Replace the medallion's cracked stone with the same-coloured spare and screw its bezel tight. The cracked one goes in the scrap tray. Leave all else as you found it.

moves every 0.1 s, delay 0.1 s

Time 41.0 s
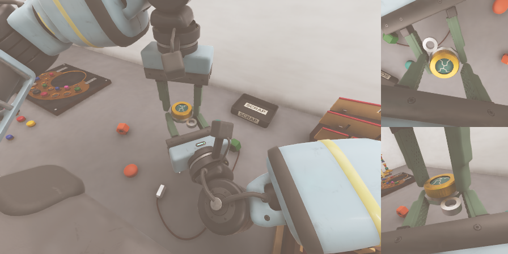C546 R491561320463500593593500537050e577521261 L493557317500600500405500532057e420525326 E528547

L500500500501555500500
L500500500501555500500e502499500
Re500500499 L500500500500553500500e497489498
L500499500500548500500
L500500500500538500500e499500500
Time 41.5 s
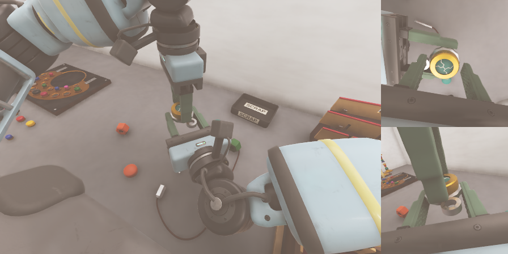C546 R491561319463500593593500537050e577520261 L493557317500600500485500599057e420525326 E528547

L500500500500525500500
L500500500500512500500
hold
hold
L500500500500499500472
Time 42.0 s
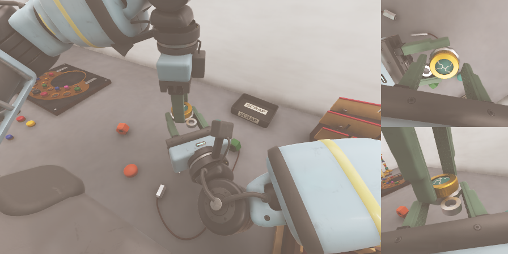C546 R491561320463500593593500537050e577521261 L493557317500600500508500600057e420525327 E528547

hold
hold
hold
hold
L500500500500492500500
L500500500500482500500
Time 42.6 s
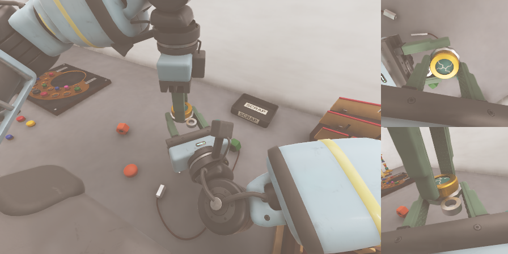C546 R491561320463500593593500537050e577521261 L493557317500600500507500600045e420525327 E528547

L500500500500469500500
L500500500500458500500e499492498
L500500500500452500500
L500500500500450500500
L500500500500448500500e499492498
